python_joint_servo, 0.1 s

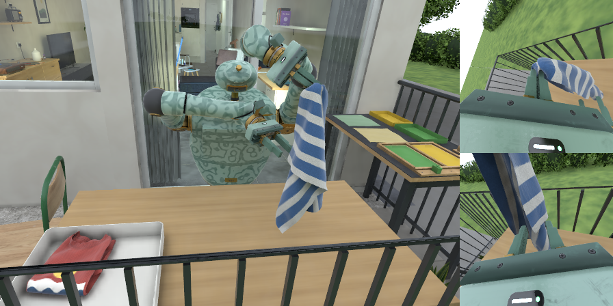R joints 136 12 -96 107 -155 69 69, 583 116 1115, 81 51 -30, 53 -85 1, 37. L joints 159 2 -107 56 135 -150 79, 603 170 1311, 53 72 -45, 12 -59 -80, 3. Torso joints 175. Base. Camera 1325 -101 1461, -90 7 -43, 6 100 4
right.servo_j([2.372, 0.209, -1.674, 1.862, -2.712, 1.201, 1.198])
right.gripper.move(0.037)
left.servo_j([2.773, 0.036, -1.875, 0.970, 2.364, -2.623, 1.378])
left.gripper.move(0.003)
torso.move(0.175)
base.move(0.000, 0.000, 0.000)

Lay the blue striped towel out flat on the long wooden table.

right.servo_j([2.351, 0.194, -1.674, 1.816, -2.710, 1.175, 1.184])
right.gripper.move(0.034)
left.servo_j([2.773, 0.035, -1.876, 0.970, 2.364, -2.623, 1.380])
left.gripper.move(0.000)
